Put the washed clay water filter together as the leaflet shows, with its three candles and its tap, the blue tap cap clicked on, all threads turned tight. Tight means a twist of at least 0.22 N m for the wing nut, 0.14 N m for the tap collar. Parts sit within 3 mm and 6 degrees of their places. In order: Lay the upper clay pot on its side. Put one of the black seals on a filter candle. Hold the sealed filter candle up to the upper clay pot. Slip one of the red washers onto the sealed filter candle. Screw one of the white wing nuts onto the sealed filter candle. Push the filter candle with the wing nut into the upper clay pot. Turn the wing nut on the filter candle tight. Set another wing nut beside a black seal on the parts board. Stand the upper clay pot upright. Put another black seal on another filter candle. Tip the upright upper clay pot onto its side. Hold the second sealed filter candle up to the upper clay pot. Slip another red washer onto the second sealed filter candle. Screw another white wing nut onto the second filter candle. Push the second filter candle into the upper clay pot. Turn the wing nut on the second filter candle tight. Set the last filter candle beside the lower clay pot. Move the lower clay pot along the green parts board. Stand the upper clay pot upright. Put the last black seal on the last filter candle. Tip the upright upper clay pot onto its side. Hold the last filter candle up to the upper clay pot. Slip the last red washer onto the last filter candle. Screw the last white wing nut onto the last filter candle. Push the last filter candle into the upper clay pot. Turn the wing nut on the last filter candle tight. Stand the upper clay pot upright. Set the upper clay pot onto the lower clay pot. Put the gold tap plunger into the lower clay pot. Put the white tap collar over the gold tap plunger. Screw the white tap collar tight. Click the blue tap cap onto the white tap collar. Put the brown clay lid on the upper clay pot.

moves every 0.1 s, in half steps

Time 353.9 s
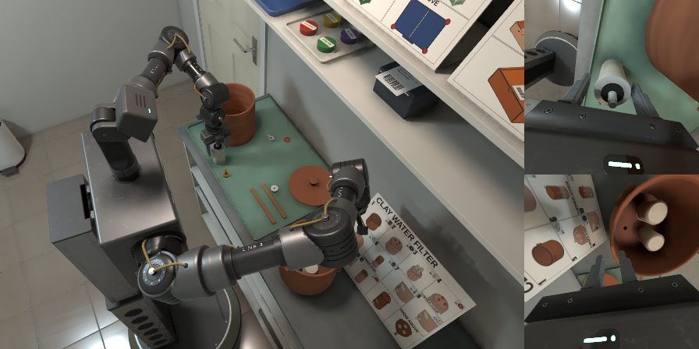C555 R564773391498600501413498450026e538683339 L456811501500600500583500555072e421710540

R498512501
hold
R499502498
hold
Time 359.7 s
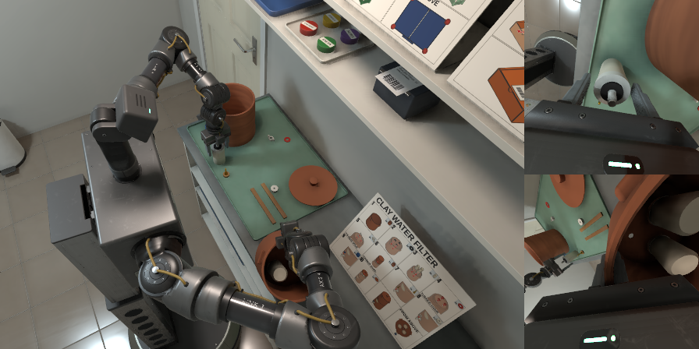C555 R520779387484580557520559422009e535699292 L457811501500600500583500555072e421710540

R487452470519466505500e469498433
R494450479515470503500e478490464
R500448497512474503500e491484489
R512458539519480505500e509500515
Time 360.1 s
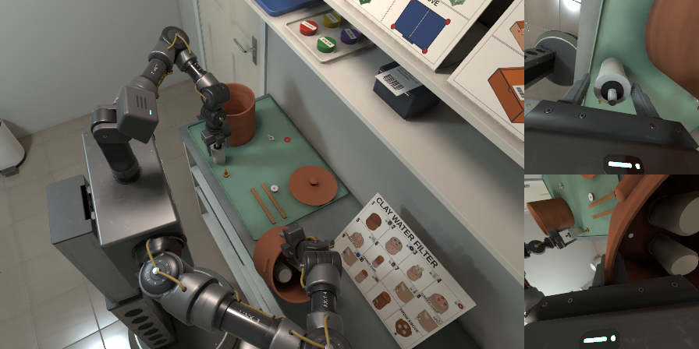C555 R519771385466570563531572437008e531701282 L457810501500600501583500555072e421710540

R522470571525490509500e521518534
R530490572529496511500e521536534
R534500544528500514500
R534510494527502515500
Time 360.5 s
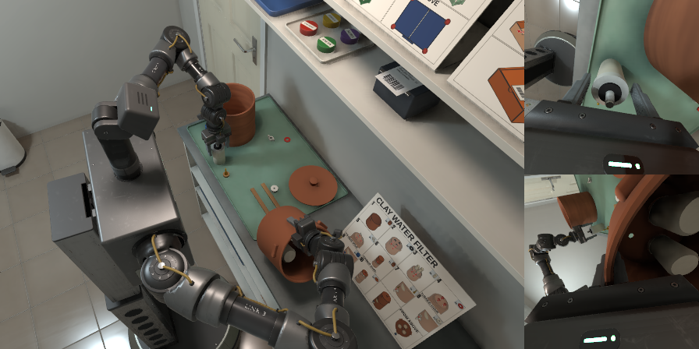C555 R525772398457550575524587456009e534710288 L457811502500600500583500555072e421710540

R532514453527502515500
R530510431528502516500
R532502430531502517500
R532504433533502517500
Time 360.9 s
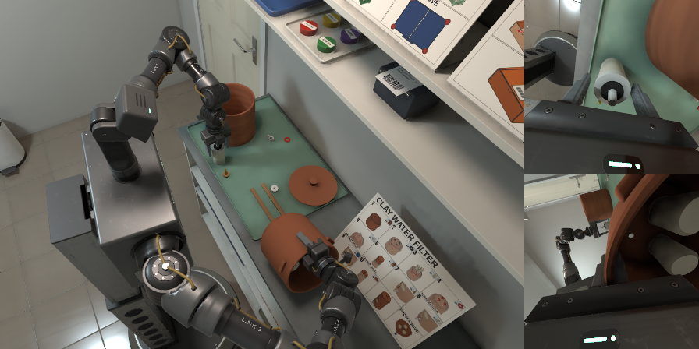C555 R532776385452526584512596477009e530721279 L457810501500600500583500555072e421710540

R529508440531502517500
R525508450525502513500
R516506462520502510500
R506502478
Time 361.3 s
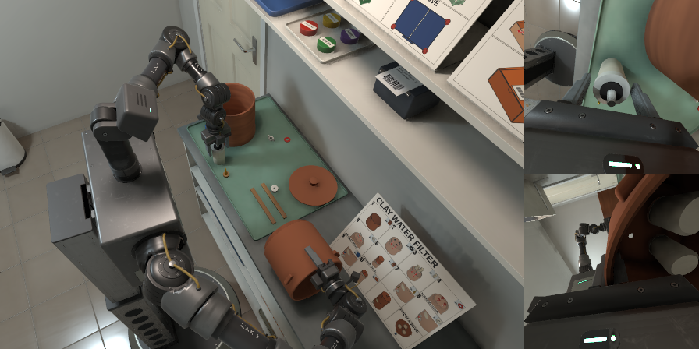C555 R538779376451508587502600493009e525731276 L457810501500600500583500555072e421710540

R498498491506500501500
hold
hold
hold
R497498500501500502540 L499498498500500500460
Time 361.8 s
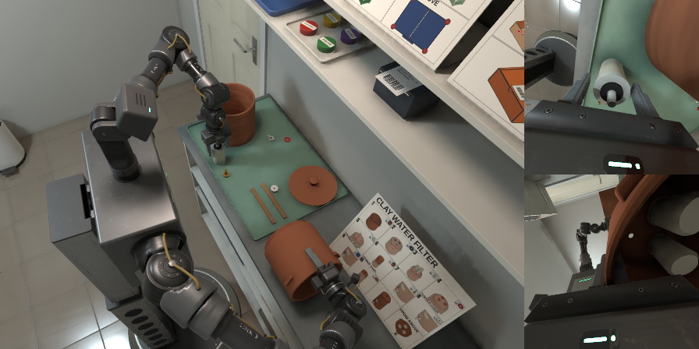C555 R537779375451507587503600493009e525732275 L457811501500600500583500555072e421710540

R497498500500500500540 L497498500500500500460
R497498500500500500540 L497500500500500500460
R497504500500500500540 L498500501500500500460
R500504500501500502533 L500500500500500500490
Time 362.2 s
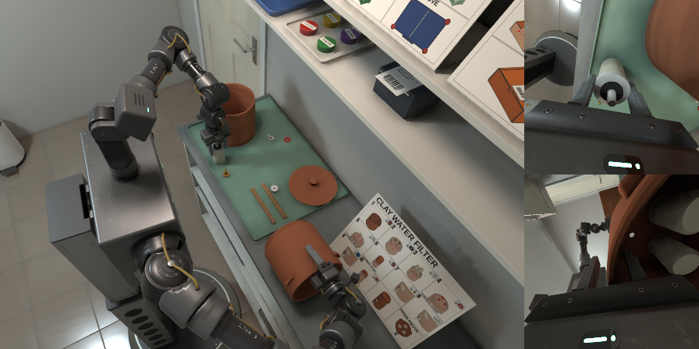C555 R537779375451507587503600494052e525732276 L456810501500600500583500555054e421710540

R500502500 L500500500500500500490
L500500500500500500490
hold
R506498485 L500484500
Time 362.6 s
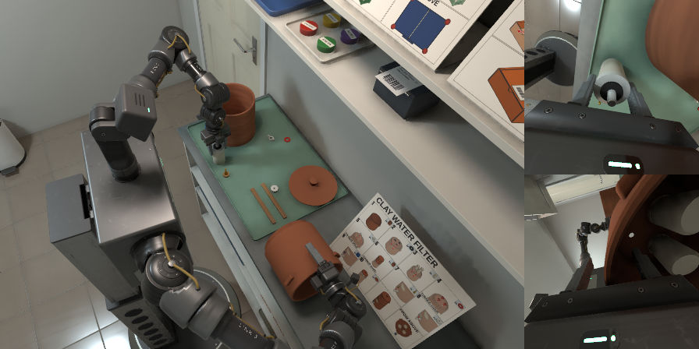C555 R537779375451507587503600494070e525732276 L456810501500600500583500555054e421710540

R521496461 L500456500
R538494431 L511426484489490496500
R550492404 L529408455470470488500
R551472413496500501500 L550412427457456483500
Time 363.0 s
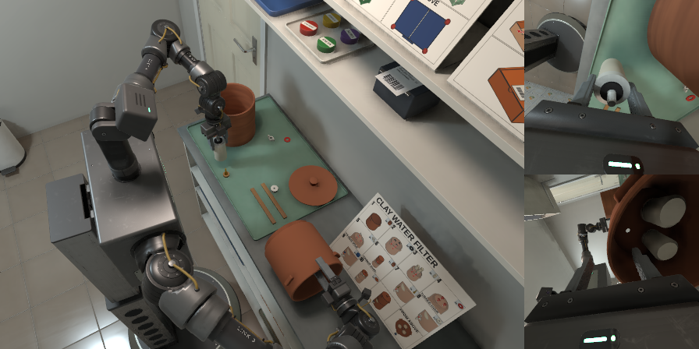C555 R546778360451507587503600494070e523731272 L460796496506599488575503566054e415705541

R547436446488496501500 L566426406447448483500
R530408497482492503500 L575440397442448487500e483506501
R514396537478492504500e517416509 L580446393435448492500e493512500
R490406569478492504500 L583446391434452496500e509522498
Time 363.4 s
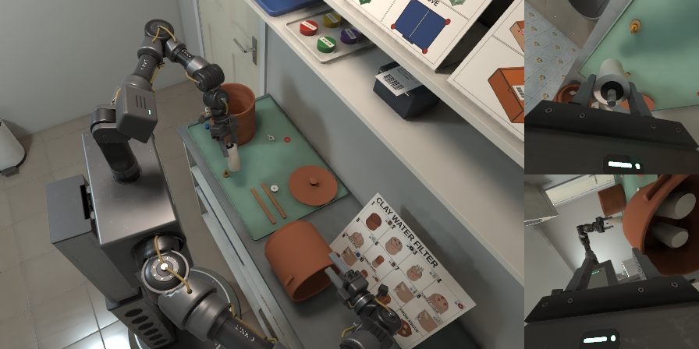C555 R551760361447516584501598481070e525719271 L475784475524587456549528582054e411705541

R470424589482494503500 L581444389432454500500e517528499
R452458598492496503500 L577444390431458502500e524536499
R439480605504500502500 L577440390429460506500e531544494
R433494607518506501500 L578438392426464509500e541550491
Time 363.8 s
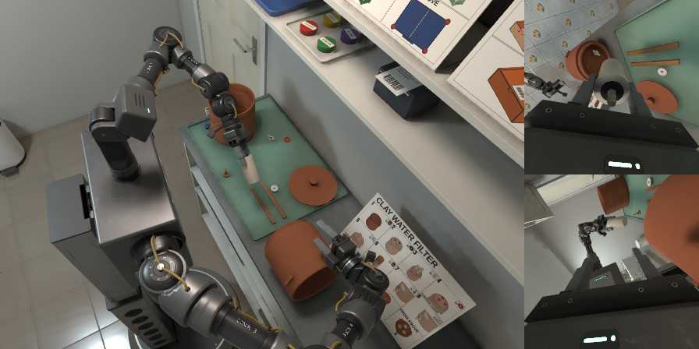C555 R540752381445518582500598478070e528713276 L491773454538561430526566571054e416711541

R428498606534510502500 L576436396424470513500e552556485
R436494594537512499500 L574434400424474516500e560562479
R452490572527510499500 L571432402422480517500e565572473
R471492550517506499500 L566434409427484516500
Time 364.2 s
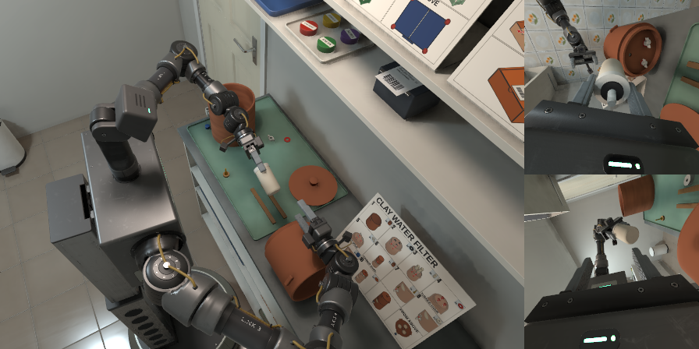C555 R528751398451501587499600498070e530724281 L506760434547524415508595531054e428723537

R483496531 L556442422438490515500
R492500516 L543454441451494512500
L531468458466498508500
L516480475481498505500
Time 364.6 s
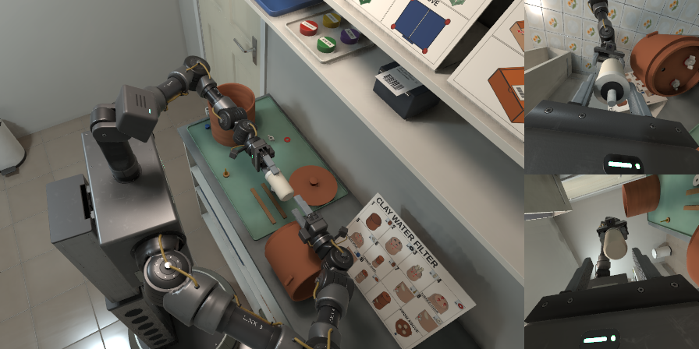C555 R527751401451499587499600501070e531726283 L514752424548502413500600502054e438734531

L506490488491500502500
L500496497
L500500500499500498500
hold
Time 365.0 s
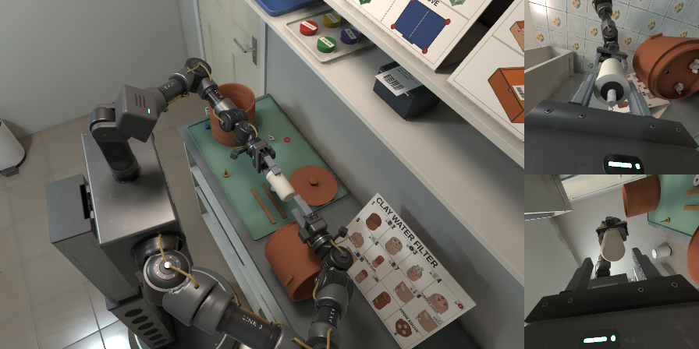C555 R527751401451499587499600501070e531726283 L514751423549500413500600500054e440736530

hold
hold
R490498510
R481498522
R478498530
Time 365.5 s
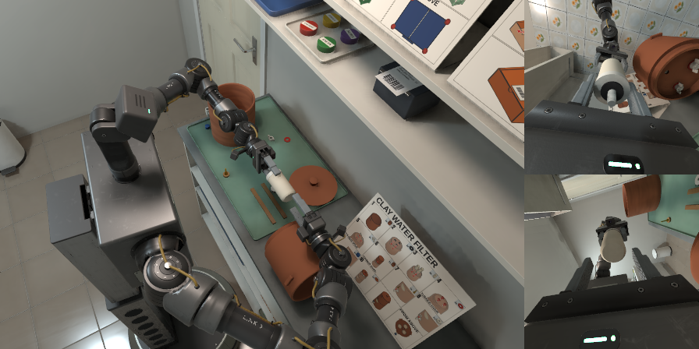C555 R525751403451499587499600501070e532726284 L515751423549500413500600500054e440736530

R480498533
R480498533
R483498531
R489498519
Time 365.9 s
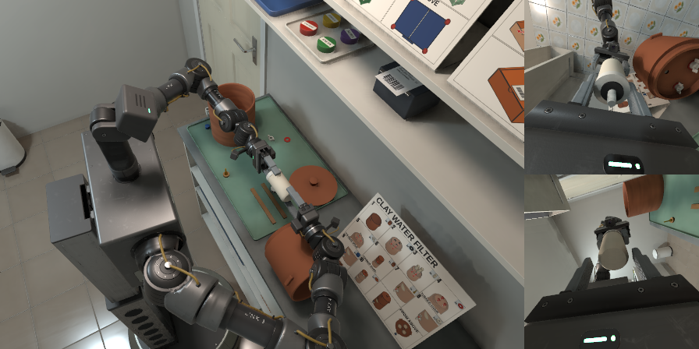C555 R521750410451499587499600501070e533728289 L515751423549500413500600500054e440736530

hold
hold
R500500500
hold
R500500500500500500460
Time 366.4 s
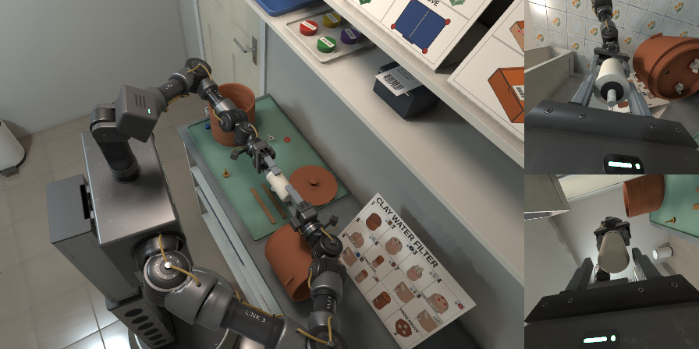C555 R521750411451499587499600501070e534728290 L515751423549500413500600500054e440736530

R500500500500500500460
R499500498500500500460
R499498498500500500460
R499496498503500500490
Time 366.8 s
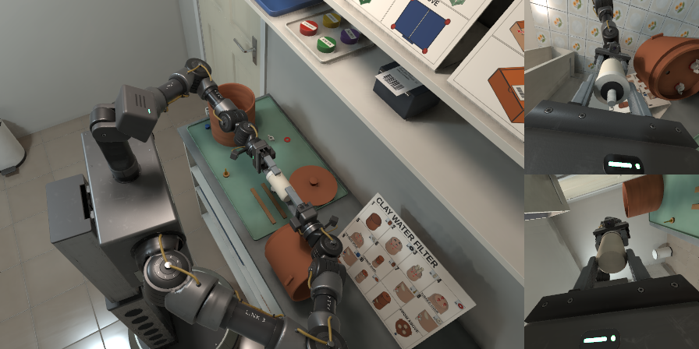C555 R521751410451499587499600500051e534728289 L514751423549499413501600500054e440736530

R498496501503500500490
R498496501503500500490
hold
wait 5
R498494501
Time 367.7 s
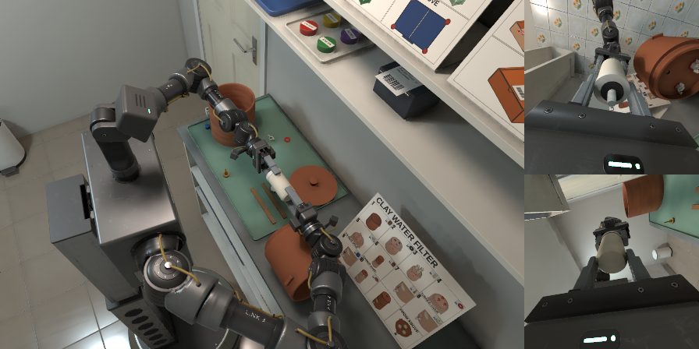C555 R521751410451499587499600500051e534728289 L514751423549499413501600500054e439736530

hold
L500502500
hold
hold
L500500500500500500500
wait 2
R500498500
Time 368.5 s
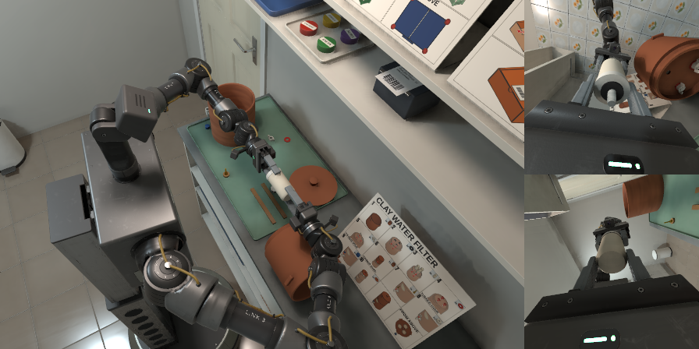C555 R521750411452500587499600500051e534728289 L514750423548499413501600500054e439736530

L499502498500500500512
hold
R498498501501500502500
L500498500
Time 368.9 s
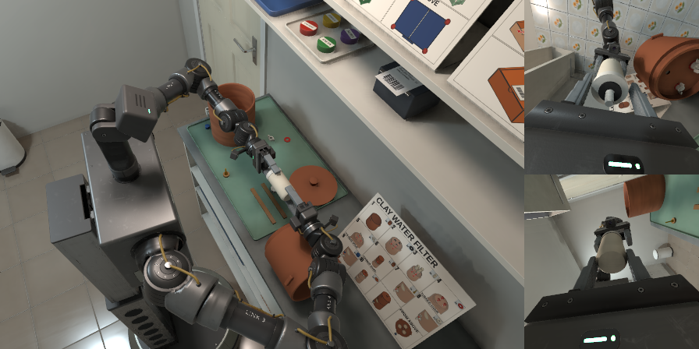C555 R521750411451499587499600501051e534728290 L514751423548499413501600500066e439736530

R499498498 L498498501
R510500480 L489500519501500502500
R525500453 L476504544
R546504429501498492500 L469512577510498500500
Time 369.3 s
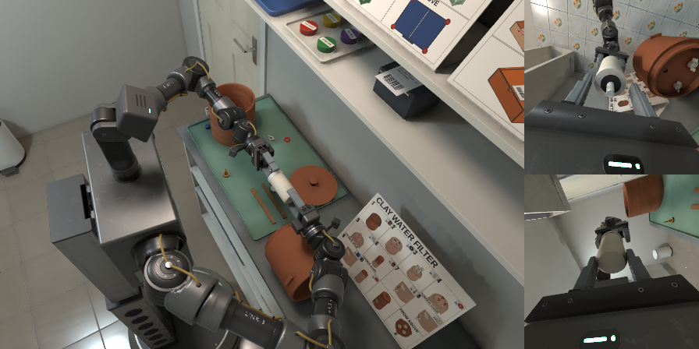C555 R523750407452499587499600500051e532727286 L513751427549500413500600500066e435735532

R565506417501496482500 L471522600524496499500
R575510407500494474500 L489536614539494498500e430438536
R576516401500494470500 L512552617549494498500e455436524
R570520394500494470500 L529564616554496499500e478442514
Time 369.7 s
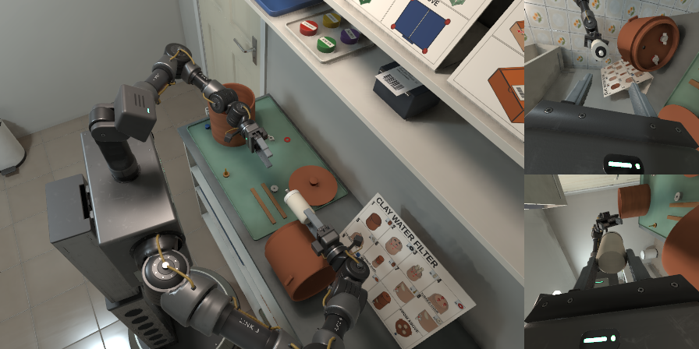C555 R537752389449507586515599501051e529722278 L509758448552519417501597523066e422725539

R561520385500496474500 L539566616557498502500e498446507
R548520382499498483500 L541564612557500502500
R541520380500498487500 L541562612557502502500
R537522381498498491500 L539562616555504503500
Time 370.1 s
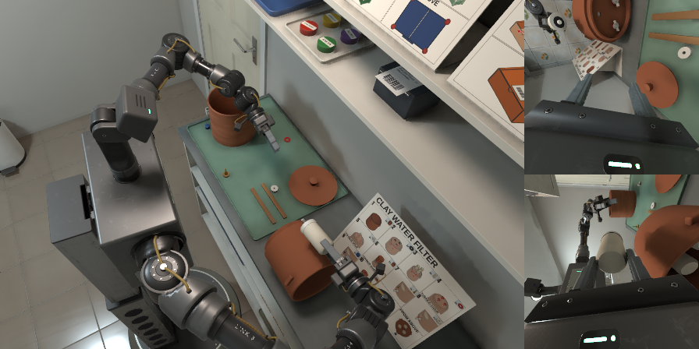C555 R548757366449514585528596501051e525716271 L517771471552549430500582558066e423716539

R534526380 L541560620556504505500
R531530383498500501500 L539558619555506506500e551458484
R528534382498502504500 L539554619556508507500e562458475
R526546389497504512500 L535552622556510510500e568464470
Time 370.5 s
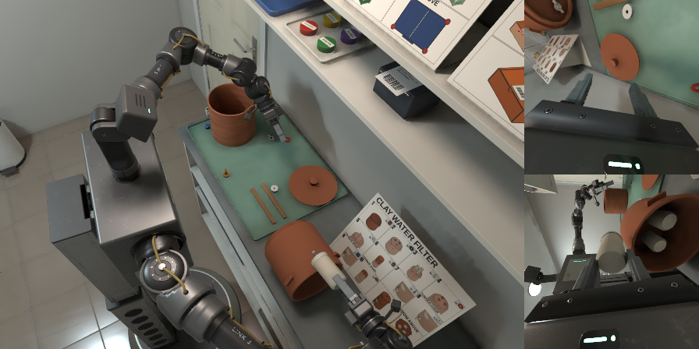C555 R555762342449516585529596500051e521716267 L524783496547574451501555584066e432708536

R524560400495506524500 L534550620554510511500e571468468
R518580441494506532500e510574525 L531554620553512513500
R510596493495506536500e516592543 L531558620554514514500
R503594520496506531500 L526574609551514517500e582522452
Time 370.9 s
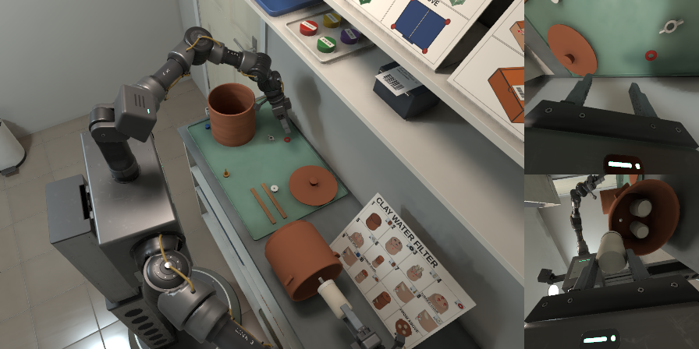C555 R559777329450510586510599495051e523729271 L530793520536590477505522597066e447704529

R502572519 L521586590548514516500e579548449
R499544508 L509586554533510513500e558560460
R497524502 L504562522e533544474
R496512501 L500540503506500501500
